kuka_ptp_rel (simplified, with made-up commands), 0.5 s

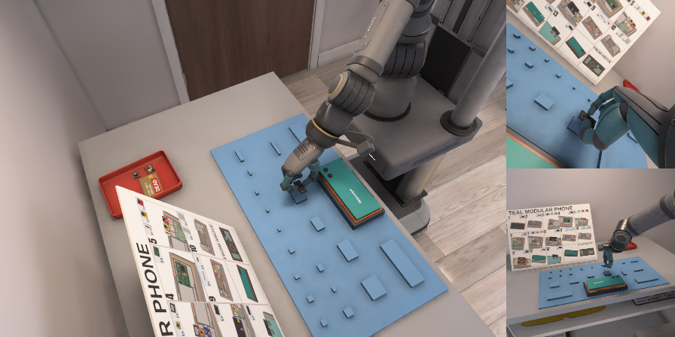R joints -58 1 -30 122 -33 25 61, 444 182 865, 1 12 -99, 100 -6 0, 4, tips 15 27 90, 16 50 92, 5 38 53. Torso joints 410. Base. Camera 684 509 1490, -23 -54 -81, -89 45 -4

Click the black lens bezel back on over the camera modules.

PTP_REL {A1 -0.66, A2 -11.51, A3 4.80, A4 5.19, A5 -7.42, A6 8.61, A7 5.98}
GRIP(0.0)
